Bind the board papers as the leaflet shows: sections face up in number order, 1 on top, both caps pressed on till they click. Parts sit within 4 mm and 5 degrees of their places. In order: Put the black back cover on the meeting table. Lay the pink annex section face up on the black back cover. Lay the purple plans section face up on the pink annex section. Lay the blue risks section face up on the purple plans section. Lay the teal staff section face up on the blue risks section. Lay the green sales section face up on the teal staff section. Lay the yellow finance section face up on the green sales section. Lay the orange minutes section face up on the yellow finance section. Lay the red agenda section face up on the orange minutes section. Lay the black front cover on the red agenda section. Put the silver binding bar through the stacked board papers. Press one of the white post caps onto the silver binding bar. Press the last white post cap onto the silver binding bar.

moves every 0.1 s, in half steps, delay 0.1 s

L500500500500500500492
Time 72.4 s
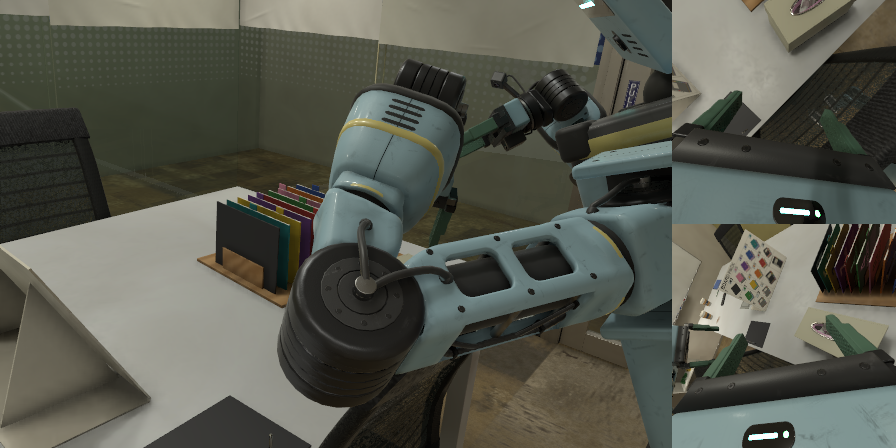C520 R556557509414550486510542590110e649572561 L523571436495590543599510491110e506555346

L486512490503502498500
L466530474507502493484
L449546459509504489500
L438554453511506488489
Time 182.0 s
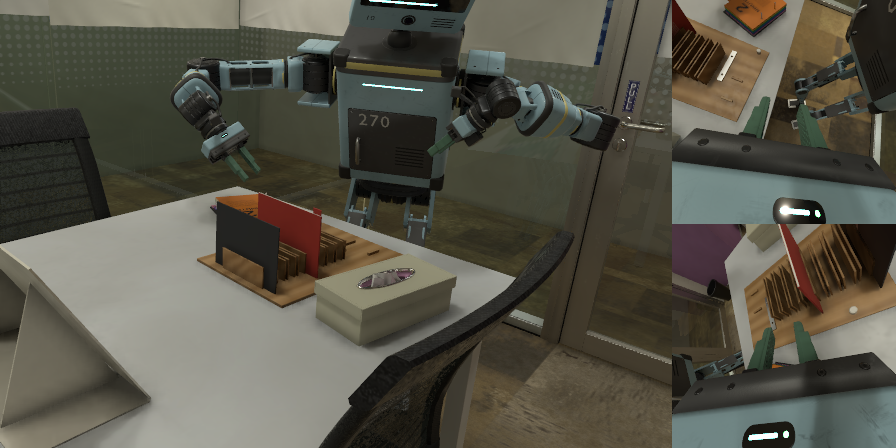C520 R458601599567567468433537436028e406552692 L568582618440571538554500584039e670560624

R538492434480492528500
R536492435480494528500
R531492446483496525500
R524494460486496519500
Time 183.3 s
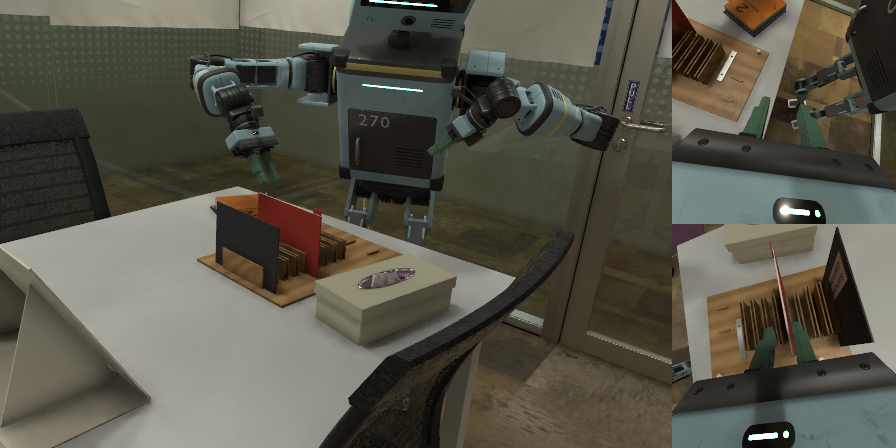C520 R470598579548576456432500426025e412549674 L568582618440571538554500584039e670560624

R525542476
R526544473
R527544475
R522538478
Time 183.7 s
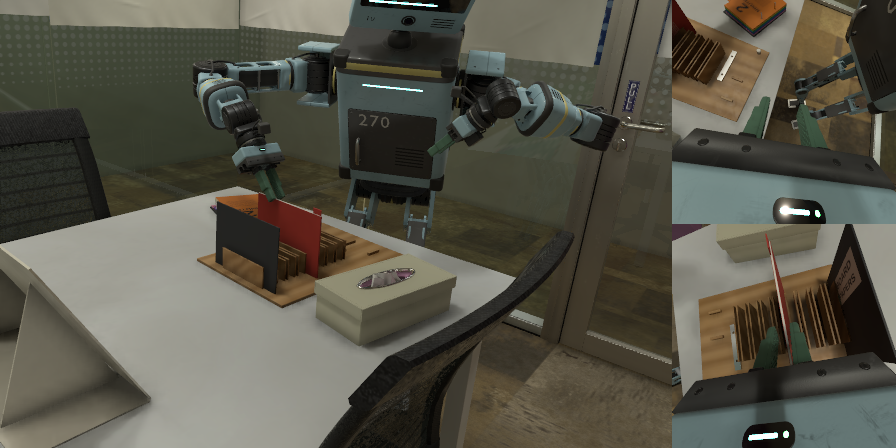C520 R476607573548576456433500426018e415552668 L568582618440571538554500584039e670560624

R513524487e510504486
hold
hold
R498500501500500500482
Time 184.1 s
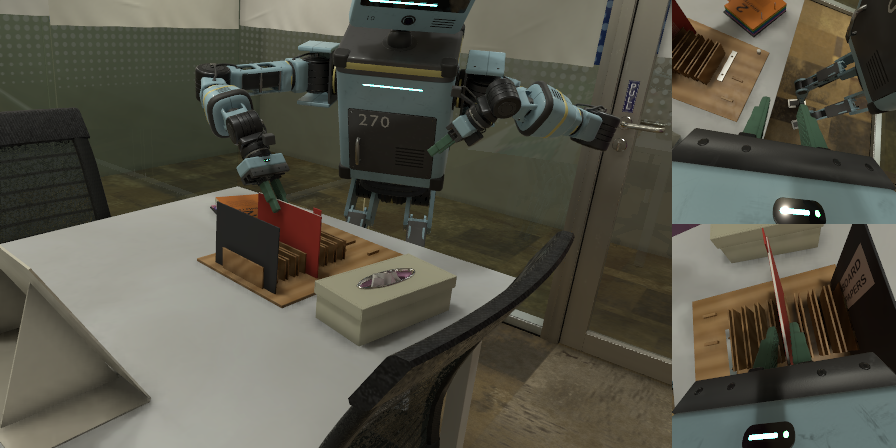C520 R478611571548575456433500426018e418554664 L568582618440571538554500584039e670560624

R500500500
hold
hold
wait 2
R500468500
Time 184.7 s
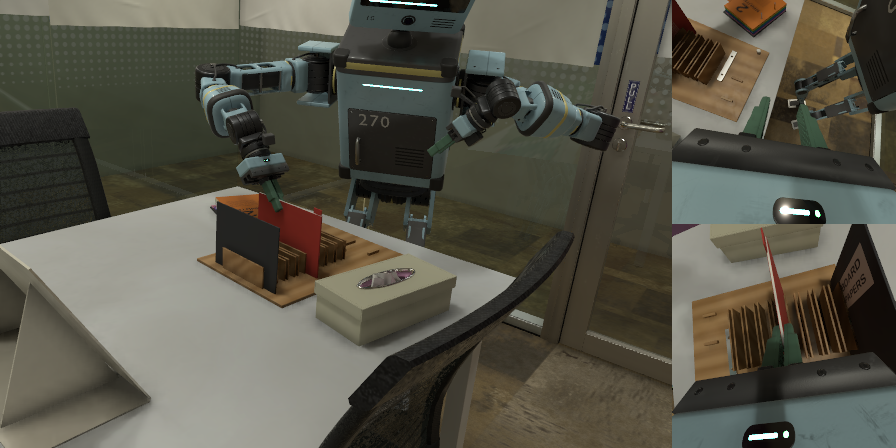C520 R478611571548575456433500426003e418554664 L568582618440571538554500584039e670560624

R500434500499500498500
R499408503498500497500
R498402508497500495500
R487414523498502487500
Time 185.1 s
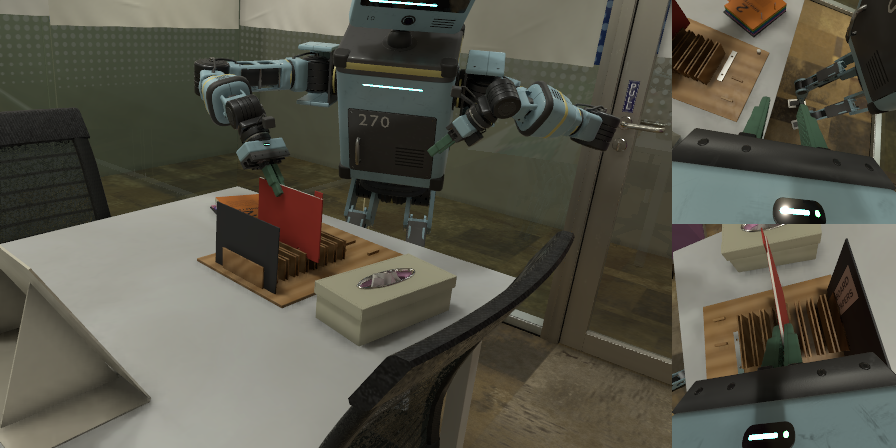C520 R478602571549575455433500426003e417550665 L568582618440571538554500584039e670560624

R474442541503502479500
R470482556511504473500
R468514564520504472500e476514554
R468528567522504471500e479516555
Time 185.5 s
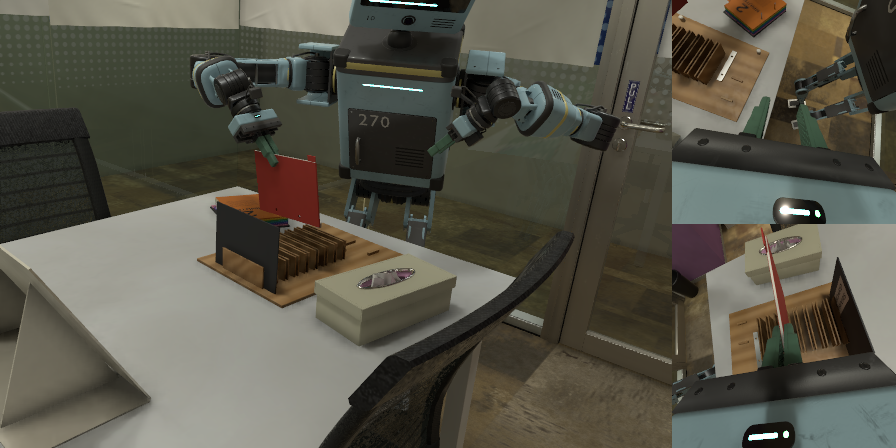C520 R473587579558569456431511428003e411548675 L568582618440571538554500584039e670560624

R466530565522506471500
R468530567523506473500
R468528567523504473500
R466528565523504473500
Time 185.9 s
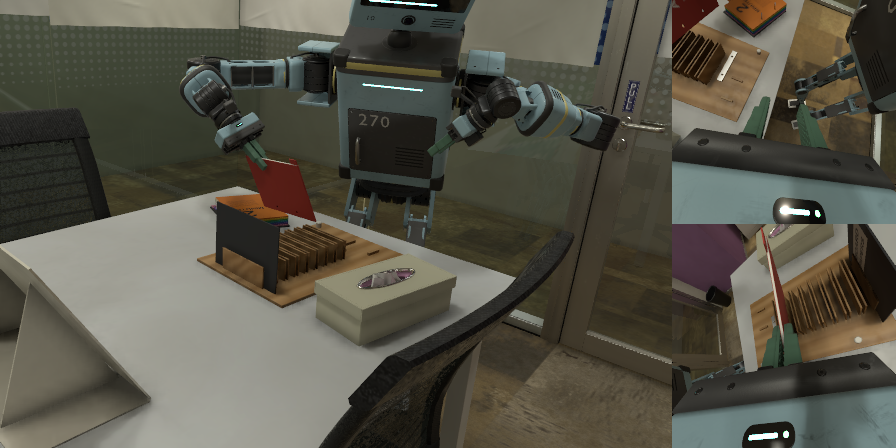C520 R465593594570562465434538435003e407552688 L568582618440571538554500584039e670560624

R466528565523506473500
R466528565523506473500
R466528565523504473500
R466528565523504473500
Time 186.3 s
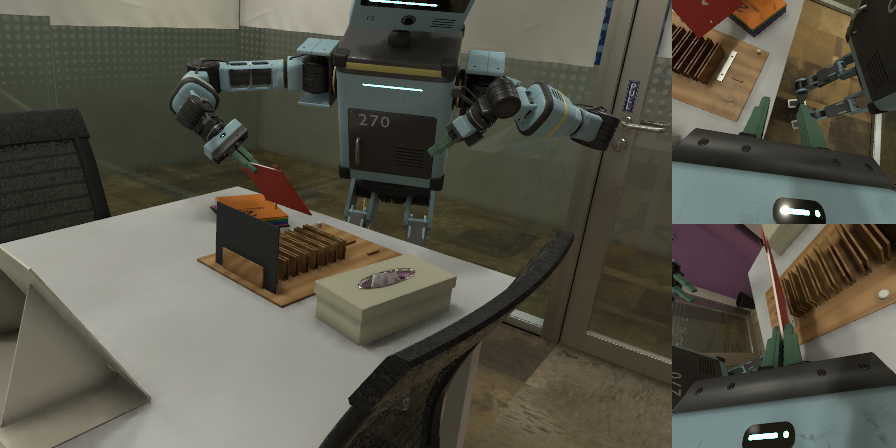C520 R458599608580553472441561447003e405555699 L568582618440571538554500584039e670560624

R466526565523506473500
R465526564523506473500
R465526564523504473500
R465526564523504473500
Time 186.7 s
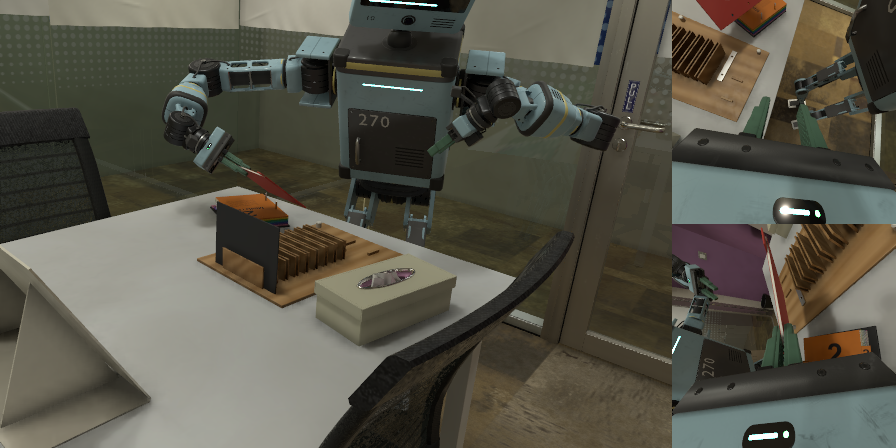C520 R450605623589540477454580462003e404556708 L568582618440571538554500584039e670560624

R465526564523506473500
R465528564521506474500
R464528562521504474500
R469532554520504475500
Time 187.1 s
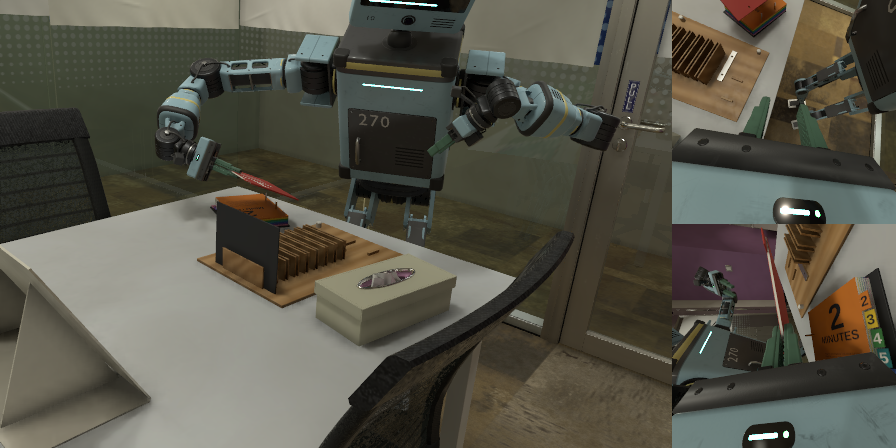C520 R442611637594525479471593479003e404557713 L568582618440571538554500584039e670560624

R477538544516504480500
R484544530511502488500
R492542517506500494500
R497528507502500496500
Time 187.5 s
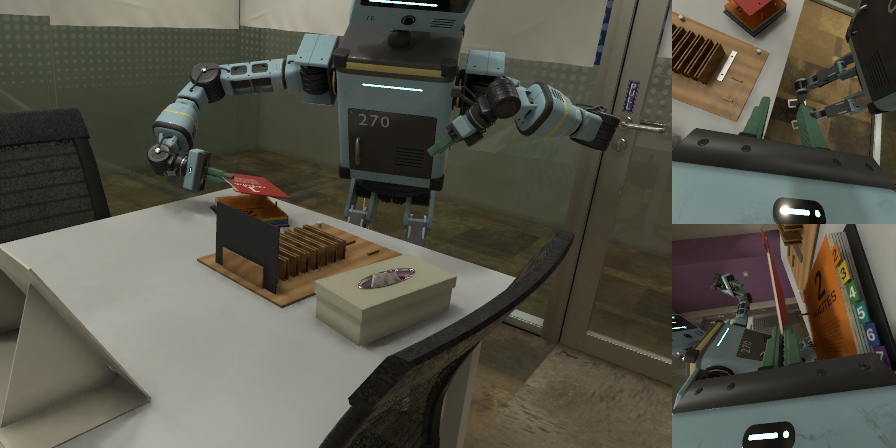C520 R437618646597514478484598491003e405560713 L568582618440571538554500584039e670560624

R499512503
R501504502
hold
R500500500
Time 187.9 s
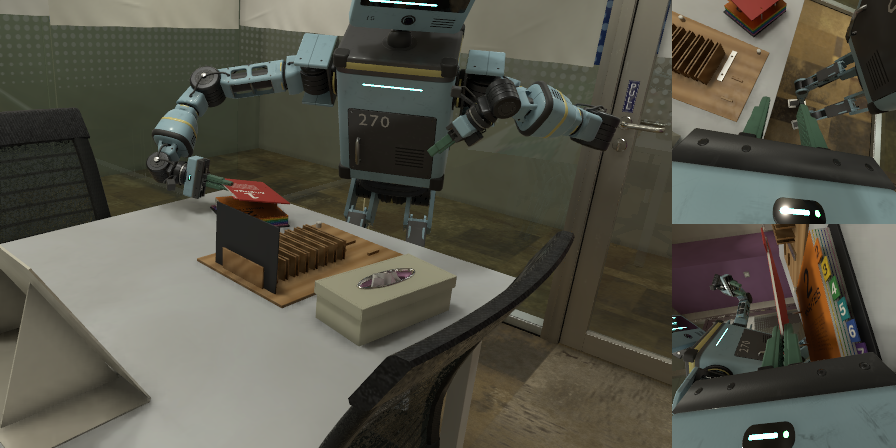C520 R436623648597512478486599493003e405563711 L568582618440571538554500584039e670560624

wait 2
R497504499502500499500
R496508501
R498512501e499502488
R500514500
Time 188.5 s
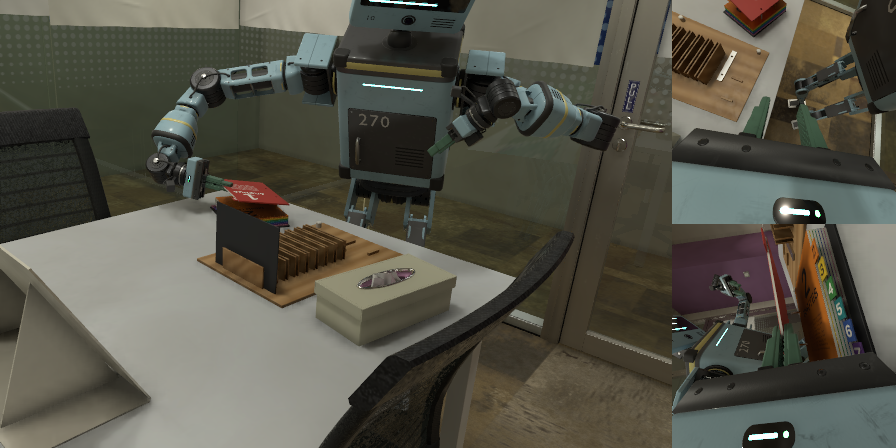C520 R436624648597512479486599493003e405564710 L568582618440571538554500584039e670560624

R499514498
R500514500
R500518500499500503500
R500520500
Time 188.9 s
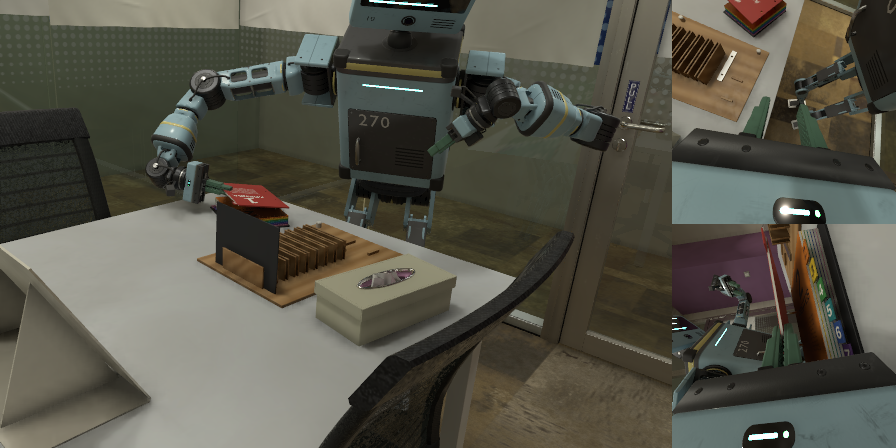C520 R436627648597511479488599494003e406565708 L568582618440571538554500584039e670560624

R500514500498500504500
R498508501
hold
R499502498
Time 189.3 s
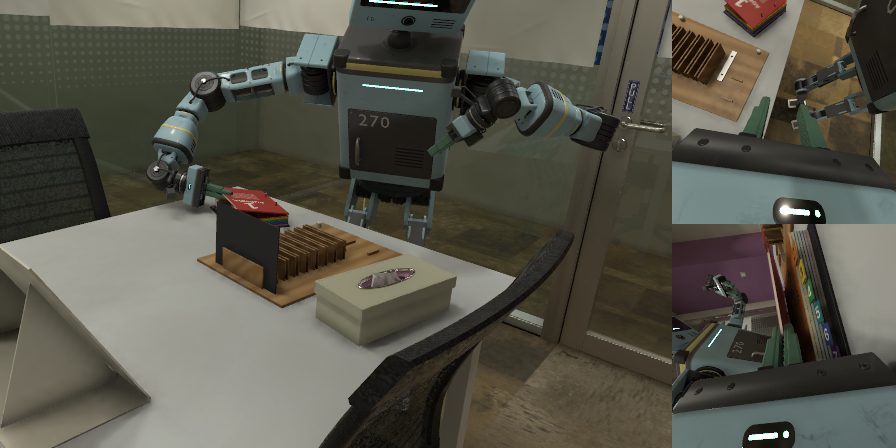C520 R436630648597513479485599493003e406566707 L568582618440571538554500584039e670560624

hold
hold
R498500501500500500510
R497498499500500500507
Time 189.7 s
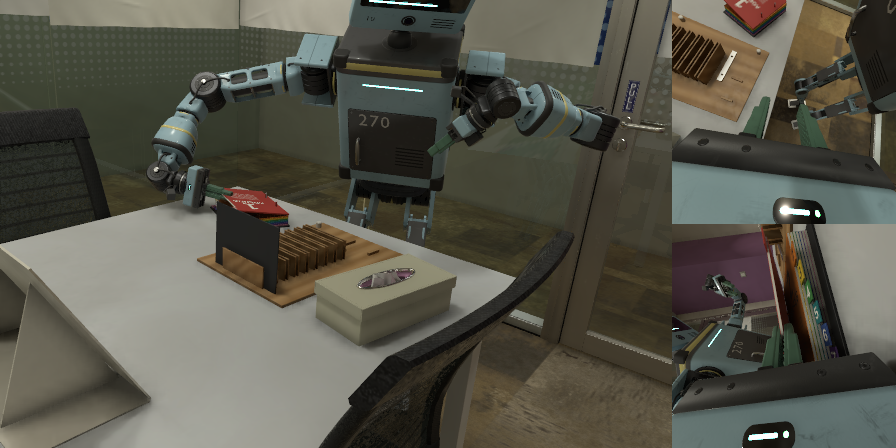C520 R436631648597513479485599493003e406566707 L568582618440571538554500584039e670560624

R496498501
R498500501
R500500500500500500510
R498500501
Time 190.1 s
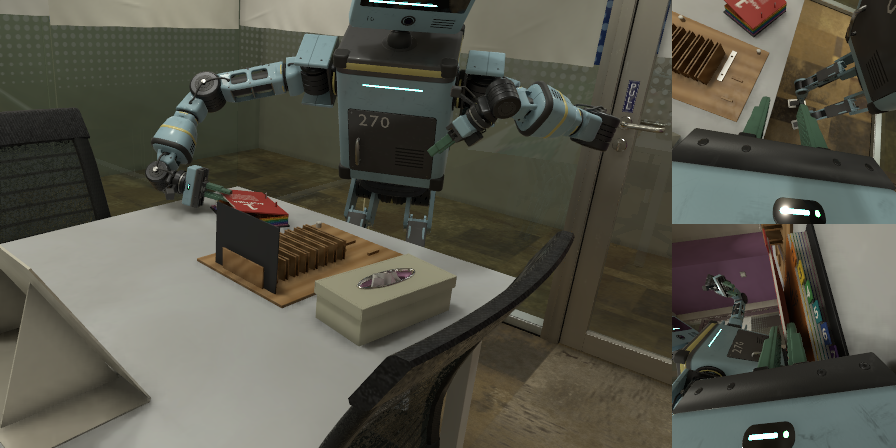C520 R435630648597513479485599493010e406566707 L568582618440571538554500584039e670560624

R492498503500500500515
R482496505
R469496508500500500506
R453494512
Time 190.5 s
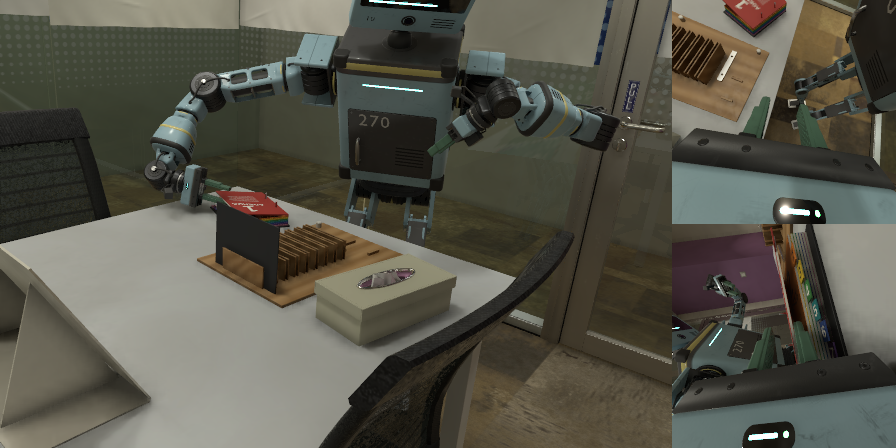C520 R433630648597513479485599493028e406566707 L568582618440571538554500584039e670560624

R446486512498500501500
R468466495496500505500
R498446472492498510500
R517444446486494519500
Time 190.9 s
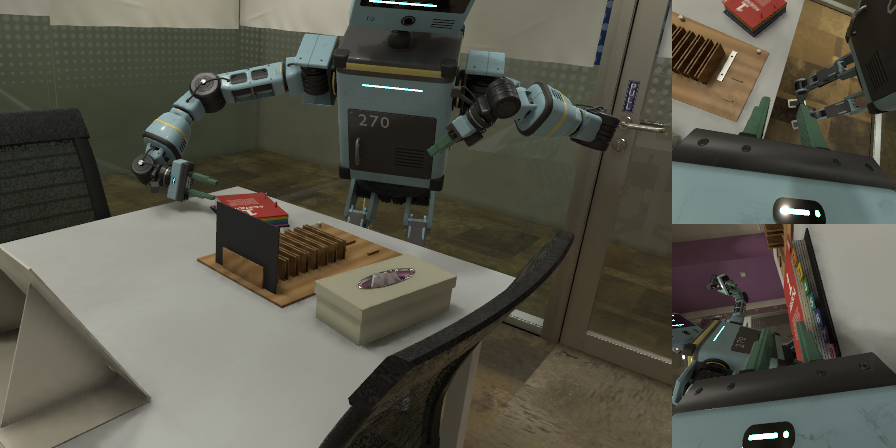C520 R424626649596515478483598492034e406566707 L567582618440571538554500584039e670560624

R523452425480492525497
R524462417480492528500
R523466415479494530497
R523468415478492529500e502484470
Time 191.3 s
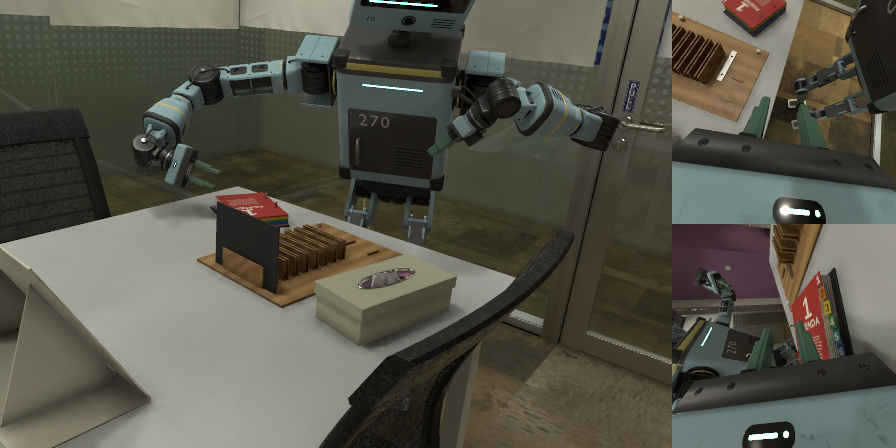C520 R428616637594526480470593479031e405560706 L568582618440571538554500584039e670560624

R523468415478492529500e502484460
R523470415478492529500
R523472415478494529500
R523474415479494530497
